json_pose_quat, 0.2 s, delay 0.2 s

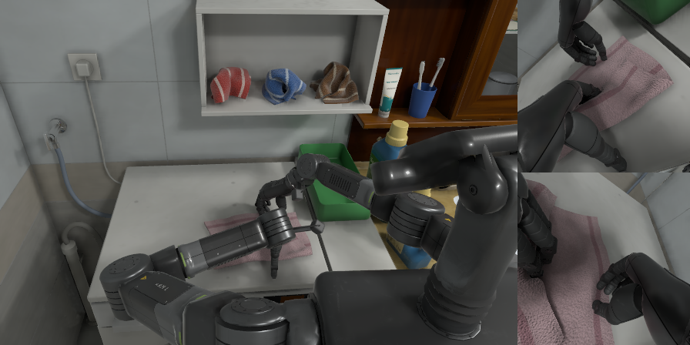R 607 140 17, 0 0 -100, 36 93 0, 16, tips 15 31 124, 21 62 125, 4 62 125, -12 63 122, -28 65 109. L 447 156 21, -2 -1 -100, -99 -11 2, 96, tips 15 12 123, 21 -106 124, 4 -106 125, -12 -107 121, -28 -105 102. Base. Camera -252 249 786, 81 -7 -58, -6 -100 3
{"right": {"position": [0.607, 0.140, 0.017], "rotation": [0.000, -0.185, -0.983, -0.002], "gripper": 0.016, "thumb": [0.015, 0.031, 0.124], "index": [0.021, 0.062, 0.125], "middle": [0.004, 0.062, 0.125], "ring": [-0.012, 0.063, 0.122], "little": [-0.028, 0.065, 0.109]}, "left": {"position": [0.447, 0.156, 0.021], "rotation": [0.007, 0.746, -0.666, -0.004], "gripper": 0.096, "thumb": [0.015, 0.012, 0.123], "index": [0.021, -0.106, 0.124], "middle": [0.004, -0.106, 0.125], "ring": [-0.012, -0.107, 0.121], "little": [-0.028, -0.105, 0.102]}, "base": [0.000, 0.000, 0.000]}

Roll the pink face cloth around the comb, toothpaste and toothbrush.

{"right": {"gripper": 0.017, "index": [0.021, 0.063, 0.125], "middle": [0.004, 0.063, 0.125], "little": [-0.027, 0.065, 0.109]}, "left": {"position": [0.440, 0.156, 0.020], "rotation": [0.008, 0.746, -0.666, -0.006], "thumb": [0.015, 0.013, 0.123], "index": [0.021, -0.105, 0.124]}}
